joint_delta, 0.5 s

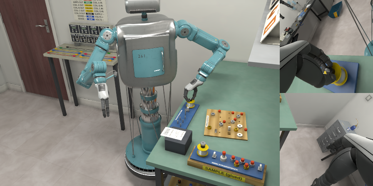R joints 31 35 -13 118 30 -96 26, 492 -283 1021, 0 0 -100, 100 0 0, 96, tips 15 -12 123, 21 106 124, 4 106 125. L joints -3 61 -18 127 75 -59 -42, 291 231 892, 0 0 -100, -25 97 0, 18, tips 15 -30 124, 24 -63 125, 6 -63 125. Torso joints 370. Base. Camera 1696 -190 1778, -87 6 -49, 12 99 -7

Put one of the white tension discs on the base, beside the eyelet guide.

R500500500499500500500500 L522534548529527484584514t500506500i500492500m500492500 B500500500
